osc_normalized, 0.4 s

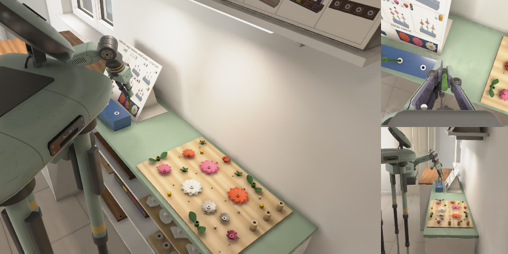R 591 -25 206, 37 -11 -92, -27 -96 0, 8. Base. Camera -438 -566 878, 78 20 -59, 29 -95 7

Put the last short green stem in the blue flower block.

[0.150, 0.452, -0.089, 0.004, 0.004, 0.049, 1.00, 0.000, 0.000, 0.000]
